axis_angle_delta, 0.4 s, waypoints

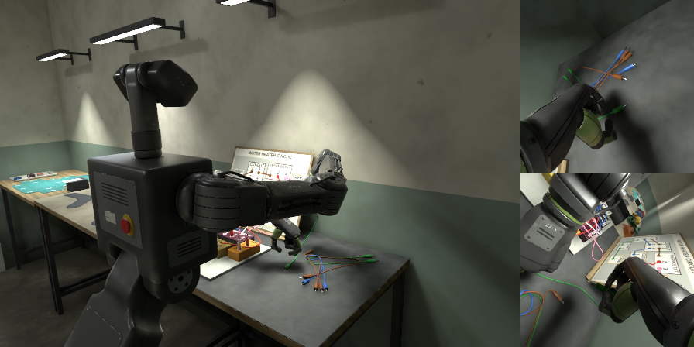R 624 -16 162, 26 4 -96, -17 98 0, 3, tips 17 32 106, 19 54 108, 7 45 63, -10 43 56, -22 41 51. L 469 -39 44, -6 14 -99, -37 91 15, 11, tips 17 -28 106, 18 -66 107, 6 -43 74, -10 -40 66, -21 -39 60. Base. Camera -388 -733 564, 72 66 -21, 67 -74 -4

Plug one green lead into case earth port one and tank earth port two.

right position: 0.0 0.0 0.0; gripper: 0.0; thumb: 0.0 0.2 -0.1; index: 0.1 -0.6 -0.3; middle: 0.0 0.0 0.0; ring: 0.0 0.0 -0.1; little: 0.0 0.1 0.0
left position: 0.3 -1.6 -5.0; rotation: 0.08 -0.03 -1.00 6.3; gripper: 1.2; thumb: 0.0 0.1 0.0; index: 0.0 0.0 0.0; middle: 0.0 -0.1 0.0; ring: 0.0 0.0 0.0; little: 0.0 0.0 0.0
base: 0.0 0.0 0.0
